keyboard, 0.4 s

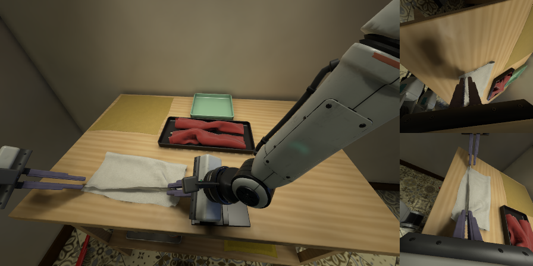R -76 411 207, -64 71 31, 7 -34 94, 7. L -353 410 227, 63 72 29, 7 -43 90, 11. Base. Head 6 43. Camera 440, 0 68 73, 100 0 0

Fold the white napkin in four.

R> d1 r1 s14 z8 L> a3 r1 s7 z7
